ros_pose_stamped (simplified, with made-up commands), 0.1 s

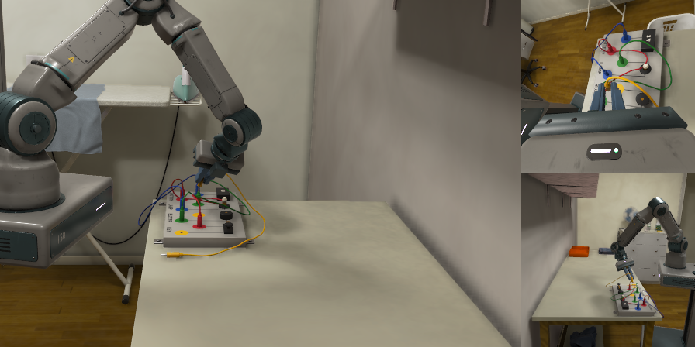R 356 324 129, -50 50 -70, 84 48 -26, 10. Camera 747 -1270 605, -15 95 -27, 99 17 4
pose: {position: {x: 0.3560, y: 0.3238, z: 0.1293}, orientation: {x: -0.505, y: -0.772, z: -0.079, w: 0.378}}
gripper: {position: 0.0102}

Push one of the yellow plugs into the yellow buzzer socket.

pose: {position: {x: 0.3560, y: 0.3269, z: 0.1021}, orientation: {x: -0.440, y: -0.810, z: -0.122, w: 0.368}}
gripper: {position: 0.0002}
